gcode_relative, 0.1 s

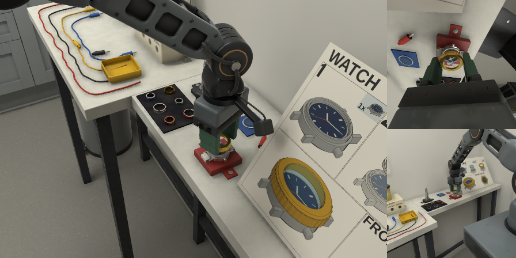R 612 -10 60, 0 0 -100, -85 -53 0, 46. Camera 386 -520 578, 24 70 -67, 95 -32 1

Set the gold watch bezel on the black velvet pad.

G91 G1 X0.3 Y-0.3 Z0.4 A0.0 B0.0 C0.0 S36.5
